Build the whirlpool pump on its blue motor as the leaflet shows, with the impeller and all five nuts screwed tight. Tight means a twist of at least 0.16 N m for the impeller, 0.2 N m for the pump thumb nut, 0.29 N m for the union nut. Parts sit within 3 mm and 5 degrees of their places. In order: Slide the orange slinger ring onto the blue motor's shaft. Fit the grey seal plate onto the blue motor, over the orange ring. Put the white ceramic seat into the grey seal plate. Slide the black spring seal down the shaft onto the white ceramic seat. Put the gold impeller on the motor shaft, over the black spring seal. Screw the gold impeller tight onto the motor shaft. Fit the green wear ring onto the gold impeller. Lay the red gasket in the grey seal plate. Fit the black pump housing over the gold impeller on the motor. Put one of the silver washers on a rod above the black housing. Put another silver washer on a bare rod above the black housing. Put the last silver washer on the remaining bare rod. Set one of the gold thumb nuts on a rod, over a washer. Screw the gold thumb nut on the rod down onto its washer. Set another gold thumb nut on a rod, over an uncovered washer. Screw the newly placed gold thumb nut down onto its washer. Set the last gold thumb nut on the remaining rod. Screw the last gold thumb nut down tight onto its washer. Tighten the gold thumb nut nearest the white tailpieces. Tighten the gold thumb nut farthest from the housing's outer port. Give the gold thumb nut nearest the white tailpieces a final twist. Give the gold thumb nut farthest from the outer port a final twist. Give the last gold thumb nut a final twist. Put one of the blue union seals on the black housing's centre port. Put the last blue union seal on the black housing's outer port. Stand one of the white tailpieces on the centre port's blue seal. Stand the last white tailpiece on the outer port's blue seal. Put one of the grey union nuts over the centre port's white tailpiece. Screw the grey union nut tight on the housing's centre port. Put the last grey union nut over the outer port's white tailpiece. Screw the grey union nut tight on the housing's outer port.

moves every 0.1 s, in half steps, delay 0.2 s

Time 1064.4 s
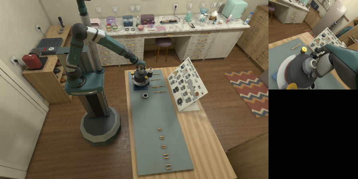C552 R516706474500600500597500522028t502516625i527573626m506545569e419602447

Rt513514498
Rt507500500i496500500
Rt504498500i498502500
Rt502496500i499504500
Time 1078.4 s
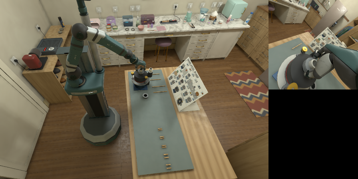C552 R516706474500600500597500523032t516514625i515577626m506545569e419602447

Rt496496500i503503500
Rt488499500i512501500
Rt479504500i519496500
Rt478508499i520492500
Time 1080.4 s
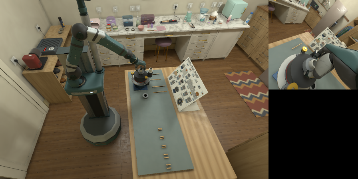C552 R516706474500600500597500523032t518514625i513577625m506545569e419602447

Rt491497500i508502500
Rt482502500i517498500
Rt477507500i521493500
R499500499t483509499i517491500
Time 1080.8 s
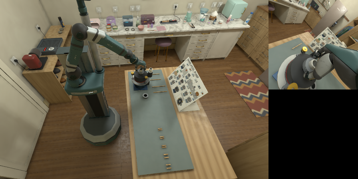C552 R516706474500600500597500522039t513509625i518581626m506545569e419602447

Rt493511500i506490500
Rt504514500i497487498
Rt509515500i493486497
Rt511511501i493490498
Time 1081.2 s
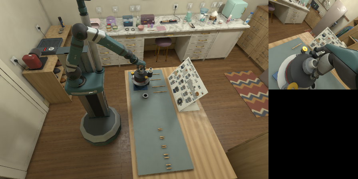C552 R516706473500600500597500522024t493518624i537570626m506545569e419602447

Rt512509501i493491498
Rt513509500i492491498
Rt514509499i491492497
Rt515510498i489492497
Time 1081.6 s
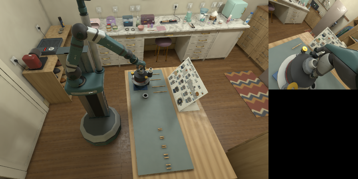C552 R516706473500600500597500522024t497519625i534570626m506545569e419602447

Rt516511498i489491497
Rt515512498i489490498
Rt514514498i491488498
Rt511515498i494487498
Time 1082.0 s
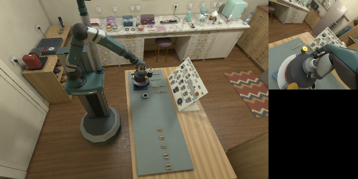C552 R516707474500600500597500523030t506515624i525574625m506545569e419602447

Rt505500500i496501500
Rt502496500i498503500
Rt500495500i499504500
Rt494496500i504503500
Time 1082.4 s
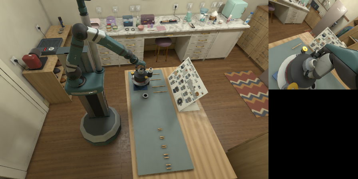C552 R516707474500600500597500523033t518513624i514578626m506545569e419602447

Rt485500500i513500500
Rt479505500i521495500
Rt479509499i520492500
Rt489510500i511491500
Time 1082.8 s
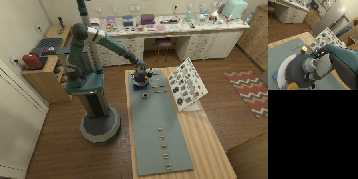C552 R516706474500600500597500522038t508510625i522580626m506545569e419602447

Rt500513500i500488499
Rt508515501i493486498
R500500500t512511501i493488498
Ri493490498
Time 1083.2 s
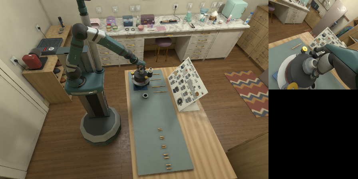C552 R516706473500600500597500522024t493519624i536570626m506545569e419602447

Rt512509500i492491498
Rt513509499i491491497
Rt514510499i490492497
Rt515511498i489491497
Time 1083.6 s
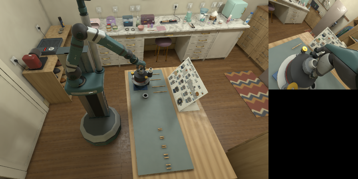C552 R516706474500600500597500522025t498518625i532570626m506545569e419602447

Rt515512498i489490497
Rt515513498i491489498
Rt512514498i493487498
Rt506500500i495501500
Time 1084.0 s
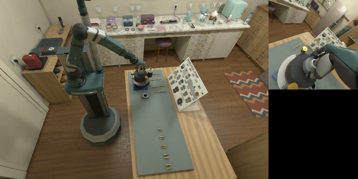C552 R516707474500600500597500523032t510514624i520576625m506545569e419602447

Rt503498500i497502500
Rt501495500i499504500
Rt498496500i502503500
Rt489498500i510501500
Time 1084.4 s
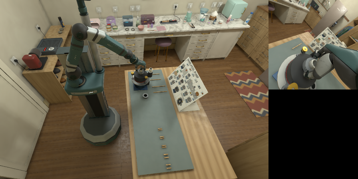C552 R516707474500600500597500523035t518512625i513579626m506545569e419602447

Rt480503500i518497500
Rt478508500i521493500
Rt485510499i515492500
Rt496512500i504490499
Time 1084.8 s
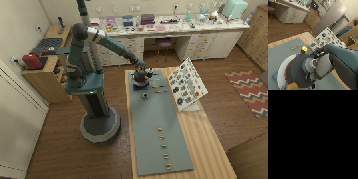C552 R516706474500600500597500522037t503510625i527579626m506545569e419602447

Rt505514500i495487498
Rt509515500i492486497
Rt511510501i493490498
Rt512509501i493490498
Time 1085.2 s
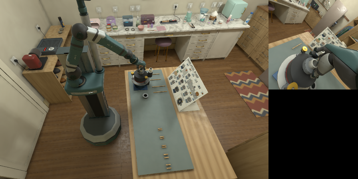C552 R516706473500600500597500522022t494521624i535569625m506545569e419602447

Rt513509500i492491498
Rt514510500i491491498
Rt515510499i489491498
Rt516511498i489491497
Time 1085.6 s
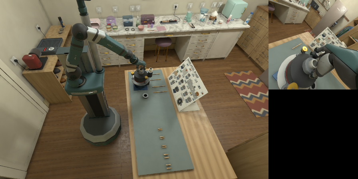C552 R516706473500600500597500522025t498518625i532570625m506545569e419602447

Rt516513498i490489498
Rt514514498i492488498
Rt511515498i495487498
Rt504499500i496501500
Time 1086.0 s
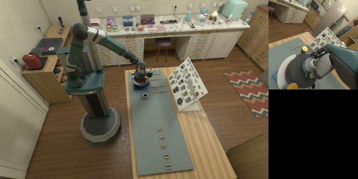C552 R516707474500600500597500523032t512514625i519576626m506545569e419602447

Rt502496500i498504500
Rt499495500i499504500
Rt493497500i506503500
Rt483501500i515499500
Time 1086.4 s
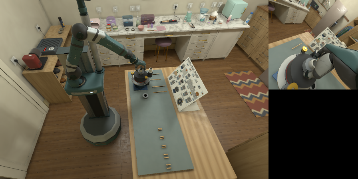C552 R516706474500600500597500523035t518512625i513579626m506545569e419602447

R500502500t478506500i522494500
Rt481508499i519492500
Rt491510499i508490499
Rt502513500i498488498
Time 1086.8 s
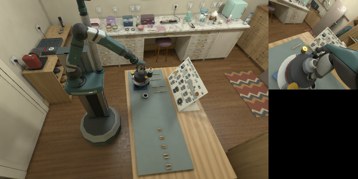C552 R516707474500600500597500522034t499512625i532578626m506545569e419602447

Rt508515500i492485497
Rt511511501i493489498
Rt511510501
Rt512509500i492491498
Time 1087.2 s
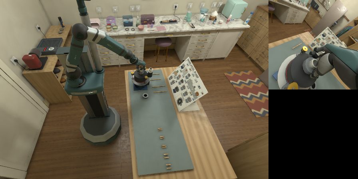C552 R516707474500600500597500522022t495520624i535569625m506545569e419602447

Rt513510500i491492498
Rt515510499i490492498
Rt516511498i489491497
Rt516512498i490490497
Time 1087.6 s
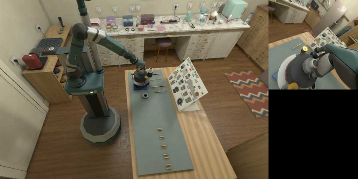C552 R516707474500600500597500523026t499517625i531571626m506545569e419602447

Rt514514498i490489498
R499498499t512515498
Rt506500500i495501500
Rt503497500i498503500
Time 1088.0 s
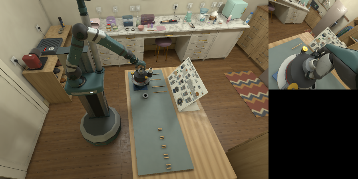C552 R516707474500600500597500523032t514514625i517576626m506545569e419602447

Rt501495500i499504500
Rt496496500i503503500
Rt487499500i512501500
Rt479504500i519496500
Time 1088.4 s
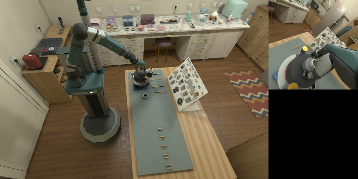C552 R516707474500600500597500523037t518511625i513580626m506545569e419602447

Rt478508499i520492500
Rt487510499i513491499
Rt498512500i502489499
Rt507515500i495486498
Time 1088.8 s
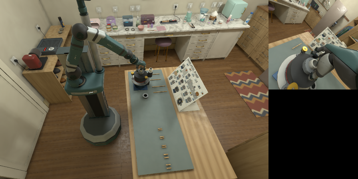C552 R516707474500600500597500522034t498512625i532577626m506545569e419602447

Rt509515500i493486498
Rt511510501i493490498
Rt512509501i492491498
Rt513509500i490492498
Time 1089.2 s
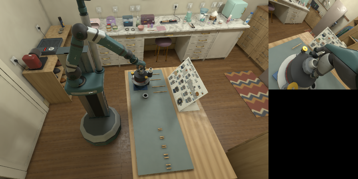C552 R516707473500600500597500522021t495521624i536568625m506545569e419602447

Rt515509499i490492497
Rt515510498i489491497
Rt516512498i490490497
Rt515513498i490489498
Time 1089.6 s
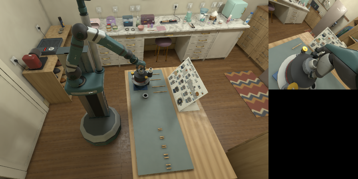C552 R516707474500600500597500522028t502516625i528573626m506545569e419602447

Rt513514498i492488498
Rt510515498
Rt503498500i497502500
Rt501495500i499504500
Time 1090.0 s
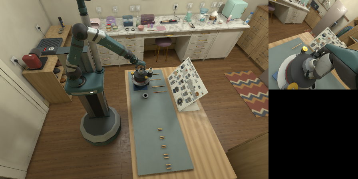C552 R516707474500600500597500523032t515514625i516577626m506545569e419602447

Rt498495500i501504500
Rt491497500i508502500
Rt482502500i517498500
Rt477507500i521493500
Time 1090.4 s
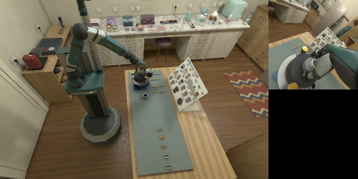C552 R516707474500600500597500522038t517510625i514581626m506545569e419602447

Rt482509499i516491500
Rt493511500i506490500
Rt504514501i497488499
Rt509515500i493486497
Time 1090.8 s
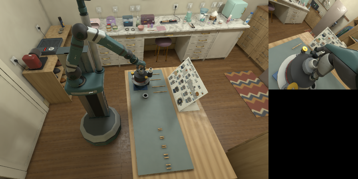C552 R516707474500600500597500522029t493516624i536574626m506545569e419602447

R500500500t511511501i493489498
Rt512509501i493490498
Rt513509500i492491497
R500500500t514509499i491492497
